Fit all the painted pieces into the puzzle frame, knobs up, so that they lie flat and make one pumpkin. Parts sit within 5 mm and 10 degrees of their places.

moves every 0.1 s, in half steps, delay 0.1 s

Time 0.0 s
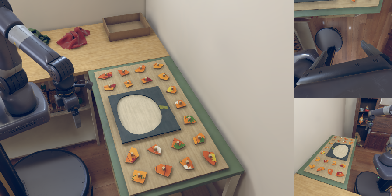C543 R427706449501600500552500415110e363617495

hold
B504502500
B515506500
B530511500
B542516500
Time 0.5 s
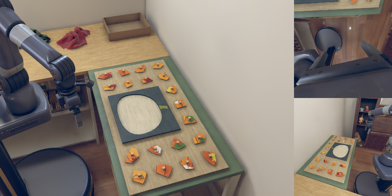C543 R431706453501600500552500415110e367617501

B550519500
B552520501
B550519501
B542516500
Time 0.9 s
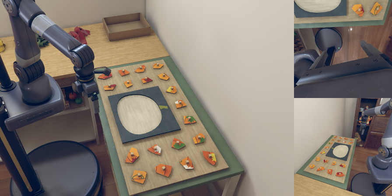C543 R446706473501600500552500415110e382617519

B532512500
B518507500
hold
hold
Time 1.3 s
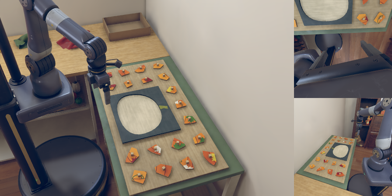C543 R452706481501600500552499415110e387617527

hold
hold
hold
hold
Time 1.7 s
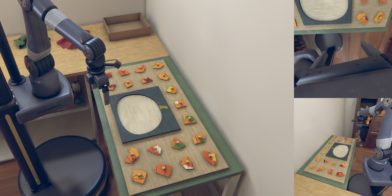C543 R451706480501600500552500415110e387617527

hold
R499504506500500500460
R497508514500502500460
R495516536500504500460
R491524559500506500460
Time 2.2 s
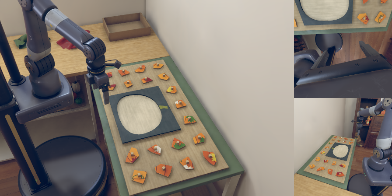C543 R451707482501600500551500414093e386616528

R487532589500510500460
R483538611500512500460
R482544625500514500460
R482548629500514500465
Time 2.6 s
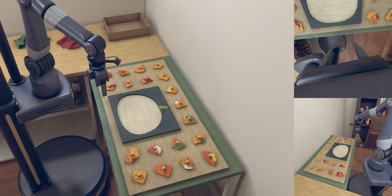C543 R448715503501600500545500410057e381615535

R481552631500514500500
R481556631502514500500
R481558631502514500500
R481560631502514500500
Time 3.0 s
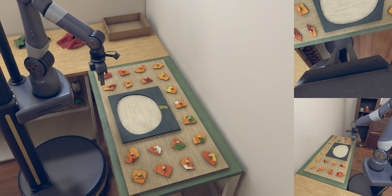C543 R444727531500600499535499406027e379615540

R481562631502516498500
R483560631502516498500
R483560633502514500500
R483558633502514500500
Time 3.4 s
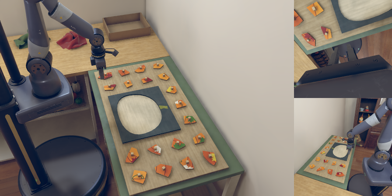C543 R440740560500600499524499403027e389616547

R483554631502514500500
R483552631502514500500
R485546623502514498500
R486542615502514498500
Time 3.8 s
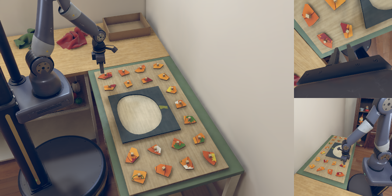C543 R435752588500600499513499401027e399622564

R488534593502510500500
R493528570502508500500
R496520540
R499512518
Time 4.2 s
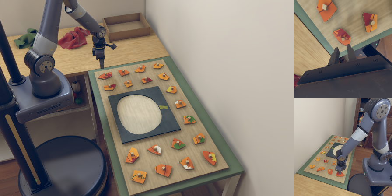C543 R433758605500600499506499400027e402627574

hold
hold
hold
R500500498
hold
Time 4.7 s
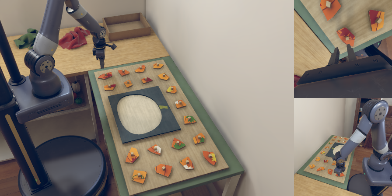C543 R433760607500600500506500400027e403628576

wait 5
R511508484500502500500
R520522471
R519540473502502500500
R512550482
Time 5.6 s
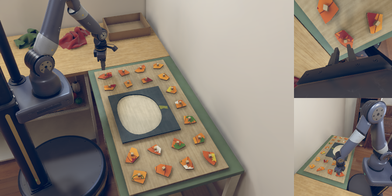C543 R435762604500600500505500400027e406629576

R506546491
R501534496
R500518498
hold
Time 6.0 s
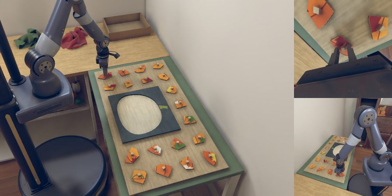C543 R437773602500600501504501400027e413636580

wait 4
R498498500
hold
hold
hold
R498498498500500500473
hold
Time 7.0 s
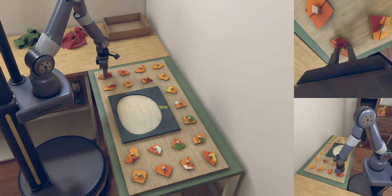C543 R437773602500600501504501400027e413636580

hold
hold
hold
hold
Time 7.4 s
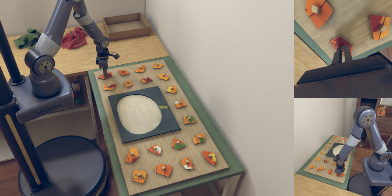C543 R436773602500600501505500400011e413635580

R500484498
R501458494500498500500
R506444481500492500500
R513448462500482500500
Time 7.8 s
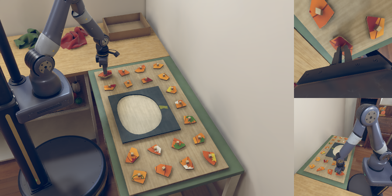C543 R437765601500600501507501400011e409631575

R524464437500468500500
R535480413500456500500
R541494394500446500500
R545500382498440500500
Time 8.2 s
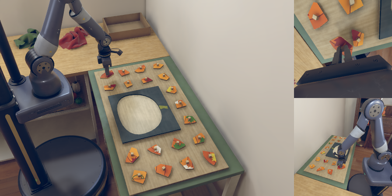C543 R444760584500600501537501407011e410627563

R548500377498438500500
R548500377498438500500
R548500375498436500500
R548500377498436500500
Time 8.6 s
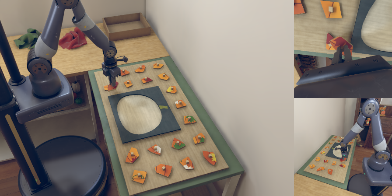C543 R455760557500600501575501434011e415627549

R550500377500436498500
R548500379500438500500
R548500377498438500500
R550500377498436500500
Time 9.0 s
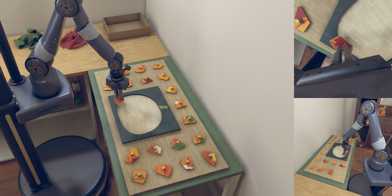C543 R465760531500600501597500474011e420630535

R550502377498436500500
R548502379498438498500
R544502388500442498500
R539504404500450500500
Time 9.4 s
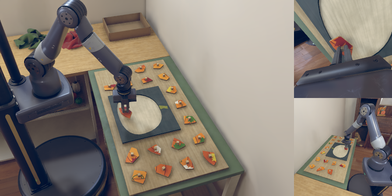C543 R475761505500600501598500520011e425636521

R531514424498460500500
R523524445498472500500
R512528468498484500500
R505524487500492500500
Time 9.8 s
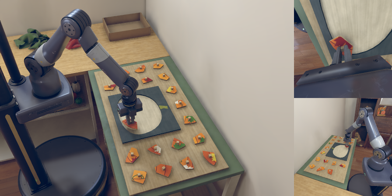C543 R481765492500600500591500541011e430642514

R501516496
hold
R500500502498500498500
R500498502
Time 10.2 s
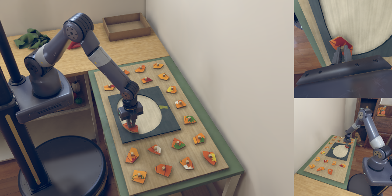C543 R481767492500600500591500542011e431644513

R500498502500500500500
hold
hold
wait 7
R504498501500502498500
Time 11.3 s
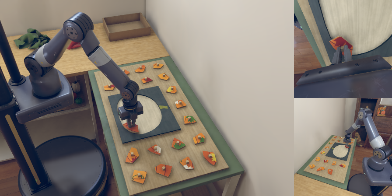C543 R481767492500600500591500542011e431644513

R508496501500504498500
R506498501
R502502500
R500504500
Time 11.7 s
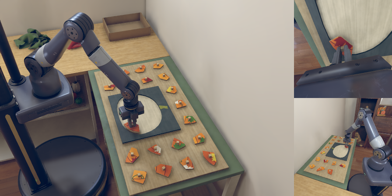C543 R482767492501600500591499541011e431644513

R498504500
R498506500
R498508500
R498510500
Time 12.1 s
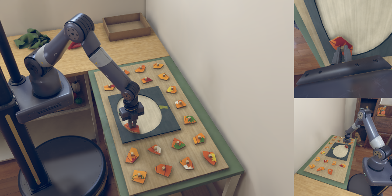C543 R482769492501600500591499541011e432645513

R498508498
R498506498
R498504500
hold
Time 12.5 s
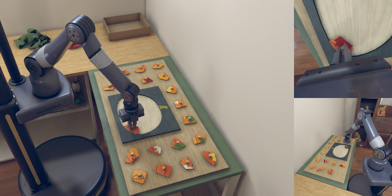C543 R482770491501600500591499541011e432646512

hold
hold
R498502500500500500516
hold
hold
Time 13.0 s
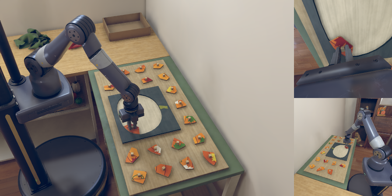C543 R482771491501600500591499541025e433646512

hold
R500488502
R499468504
R497458516500504500500
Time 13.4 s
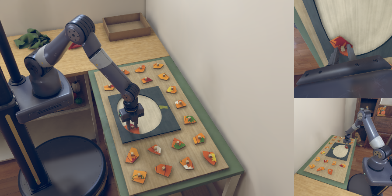C543 R482768492501600500591499541027e431644513

R494464533498508500500
R491476559498514500500
R485488587498520500500
R482494606496526499500
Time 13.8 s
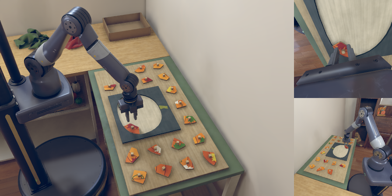C543 R480763504501600499595499531027e428639521

R481498619496528499500
R480500626496530499500
R478500628496532499500
R478498626496532499500
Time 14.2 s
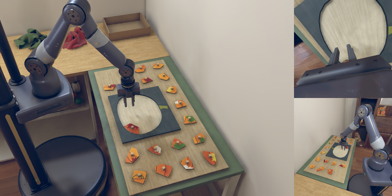C543 R476762530501600495600499509027e426635536

R480498626496530499500
R480500625498530500500
R480500626498532500500
R480498625498532502500
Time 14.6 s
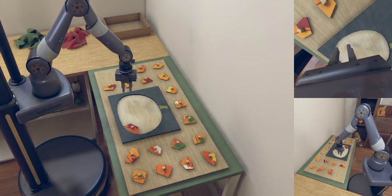C543 R472762555500600492599499490027e425634548

R480498626498532502500
R480500625498532502500
R480500625496532501500
R483500621498530502500
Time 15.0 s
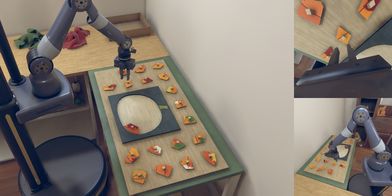C543 R467762586497599489593499464027e423637568

R482500615498528502500
R485506599498524502500
R488516575500518502500
R493520548502512502500
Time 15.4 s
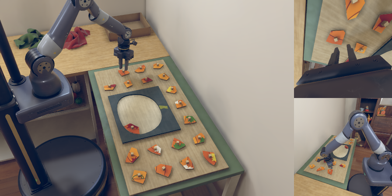C543 R464764607493599488586499448027e422643580

R497520524500508500500
R498514510
R498506502
R498500498502500500500
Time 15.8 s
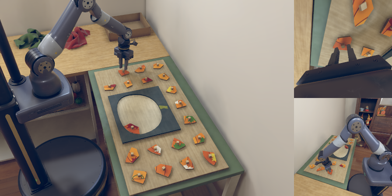C543 R463767611493599488584499445027e423646583

hold
R500498498
R500506498
R498520498
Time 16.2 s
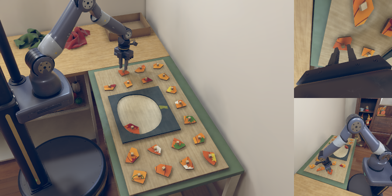C543 R463768611493599488584500445027e424646583

R497526495500500502500
R496522497
R500512498
hold
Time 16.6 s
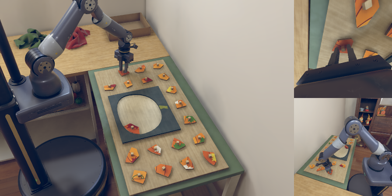C543 R463773611492599488584500445027e426649584

R498500498
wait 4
R499498496
hold
hold
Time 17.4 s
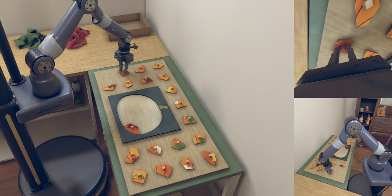C543 R463773610492599488584500445027e426649584

hold
R500498498500500500473
hold
hold
hold
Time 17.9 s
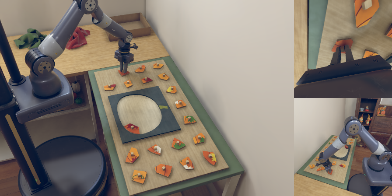C543 R463773610492599488584500445012e426649584

hold
hold
R498484498
R499456494
R502440480500494500500
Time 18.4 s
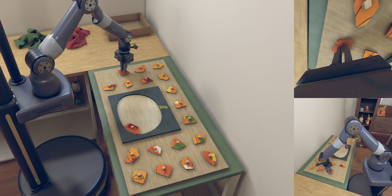C543 R463772610492599488584500445011e425648584

R507444463500486500500
R516462440500478500500
R524482415500472500500
R530492398500464500500
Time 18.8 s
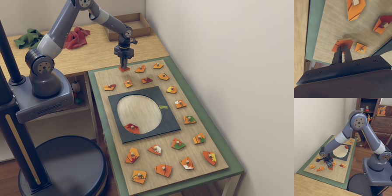C543 R465761603493599487588500453011e422640577

R532498388500460500500
R530498384498458498500
R531498380498458498500
R533498382500458500500
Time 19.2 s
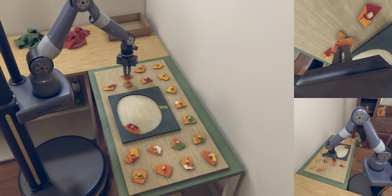C543 R473760576498599486599500484011e425636562

R533500382500458500500
R532500384498458500500
R533498382498456500500
R532498384498456498500
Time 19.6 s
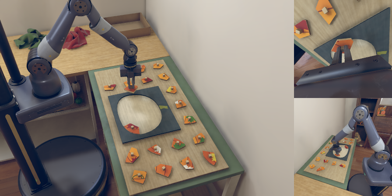C543 R480760551502599486599500516011e427636548

R534498384500458498500
R535498382500458500500
R533500382498458500500
R530500384498458500500
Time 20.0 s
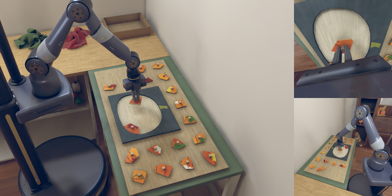C543 R487760529507599487591499542011e429637538

R532498386498458500500
R530500394500460498500
R525504409500466498500
R520512428498472500500
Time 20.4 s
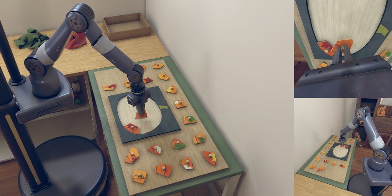C543 R495760501511599490572499570011e432642521

R514524450498480500500
R508528469498488500500
R503524486
R501514496
